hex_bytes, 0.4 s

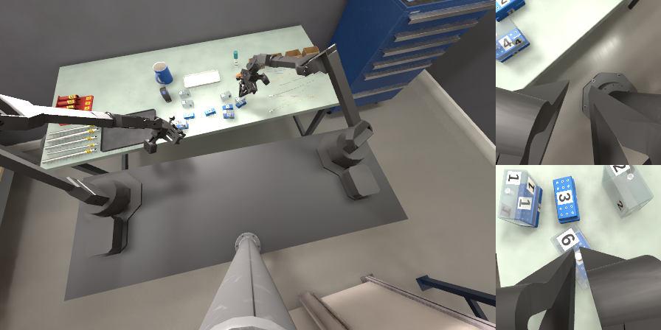R -37 708 688, -43 89 -15, -31 1 95, 5. L -303 658 408, 30 90 33, 75 0 -66, 20. Camera 779, 0 93 36, 100 0 0

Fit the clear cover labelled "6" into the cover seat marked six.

7DF7F282E8147F3828FDD7FD7FF7FD800800800B31
